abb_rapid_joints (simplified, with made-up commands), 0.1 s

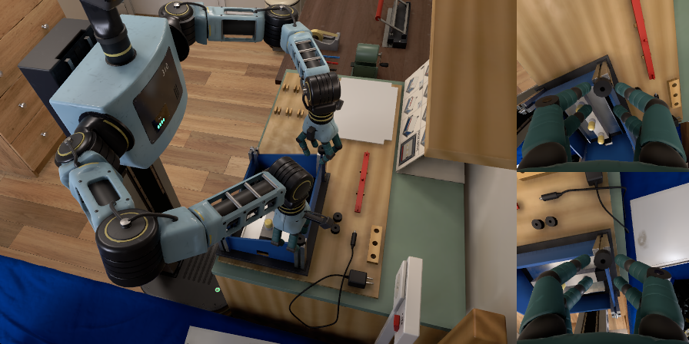R joints 107 45 -114 103 -81 75 -25, 474 -186 963, 1 0 -100, -18 -98 0, 32, tips 19 -24 131, 19 24 131, -19 24 131, -19 -23 131. L joints 80 26 -80 91 -99 96 39, 487 74 963, -1 0 -100, 91 -42 -1, 31, tips 18 24 131, 19 -24 131, -19 -24 131, -19 24 131. Torso joints 714. Base. Camera 588 -615 1793, -23 56 -79, 96 27 -9
T_ROB_R: MoveAbsJ [107.5,44.8,-114.5,103.4,-80.9,75.4,-24.6], v10, fine, tool0;
T_ROB_R: g_MoveTo 31.8;
T_ROB_R: Set_thumb [18.5,-24.1,131.0];
T_ROB_R: Set_index [18.6,23.9,130.7];
T_ROB_R: Set_middle [-18.6,24.0,131.0];
T_ROB_R: Set_ring [-18.6,-23.3,130.7];
T_ROB_L: MoveAbsJ [79.6,26.3,-80.1,91.0,-99.1,95.5,38.7], v10, fine, tool0;
T_ROB_L: g_MoveTo 31.5;
T_ROB_L: Set_thumb [18.3,24.1,131.1];
T_ROB_L: Set_index [18.6,-23.6,130.8];
T_ROB_L: Set_middle [-18.6,-23.9,130.8];
T_ROB_L: Set_ring [-18.6,23.9,130.7];
Set_torso [714.2];
Set_base [0.0,0.0,0.0];

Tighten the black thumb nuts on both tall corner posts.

T_ROB_R: MoveAbsJ [107.0,46.5,-113.9,103.2,-81.2,76.0,-61.3], v80, fine, tool0;
T_ROB_R: g_MoveTo 31.9;
T_ROB_R: Set_thumb [18.5,-23.9,131.0];
T_ROB_R: Set_index [18.6,24.0,130.6];
T_ROB_R: Set_middle [-18.6,23.2,130.6];
T_ROB_R: Set_ring [-18.6,-23.6,130.8];
T_ROB_L: MoveAbsJ [78.7,25.0,-78.7,88.4,-100.9,96.1,72.1], v150, fine, tool0;
T_ROB_L: g_MoveTo 31.6;
T_ROB_L: Set_thumb [18.2,24.6,131.1];
T_ROB_L: Set_index [18.6,-23.7,130.8];
T_ROB_L: Set_middle [-18.6,-24.0,130.6];
T_ROB_L: Set_ring [-18.6,24.1,130.4];
Set_base [0.0,0.1,0.0];
